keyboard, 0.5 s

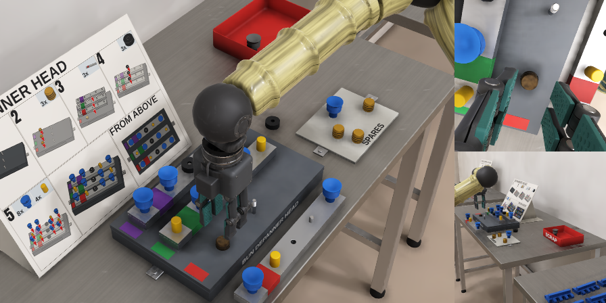R -7 904 764, 0 100 0, 80 0 -60, 38. Base. Camera 1871, 0 70 71, 100 0 0

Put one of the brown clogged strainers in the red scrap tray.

> a1 f44
